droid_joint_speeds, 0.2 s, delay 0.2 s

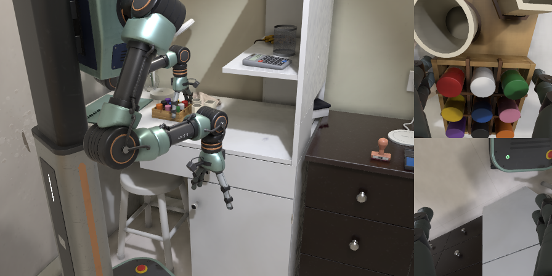R joints -40 9 128 7 -88 -85, 204 -260 762, 0 0 -100, 0 100 0, 126, tips 0 -75 146, 12 74 147, -12 74 147. L joints 18 9 80 9 -98 23, 513 298 785, 0 0 -100, -91 -42 0, 124, tips 0 71 146, 12 -70 146, -12 -70 147. Torso joints 749. Base. Camera -498 -1093 1462, 57 70 -43, 77 -64 -2

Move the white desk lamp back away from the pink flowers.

[0.00, 0.00, 0.00, 0.00, 0.00, 0.00, 0.00, 0.000, 0.000, 0.000, 0.000, 0.000, 0.000, 0.000, 0.000, 0.000, 0.05, 0.04, 0.30, 0.05, -0.35, 0.04, 0.00, 0.000, 0.000, 0.000, 0.000, 0.000, 0.000, 0.000, 0.000, 0.000, 0.000, 0.000, 0.000, 0.00]
